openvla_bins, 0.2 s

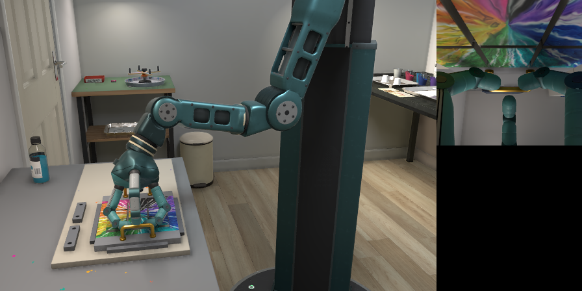R -152 155 789, 11 89 -45, 91 -27 -31, 25, tips 0 -21 136, 18 10 136, -18 11 137. Base. Camera 1150, -1 -95 -32

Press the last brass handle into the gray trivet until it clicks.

128 125 129 128 128 128 43 128 128 128 128 128 128 128 128 128 128 128 128
